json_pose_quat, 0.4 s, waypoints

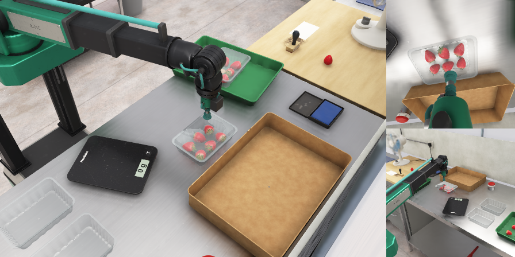R 802 146 1004, 0 0 -100, -2 100 0, 40. Camera 1242 -422 1730, -45 51 -73, 75 66 0
{"arm": {"position": [0.802, 0.146, 1.004], "rotation": [0.000, 0.009, -1.000, -0.002], "gripper": 0.040}}

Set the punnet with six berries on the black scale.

{"arm": {"position": [0.810, 0.130, 0.990], "rotation": [0.000, 0.000, -1.000, -0.002]}}
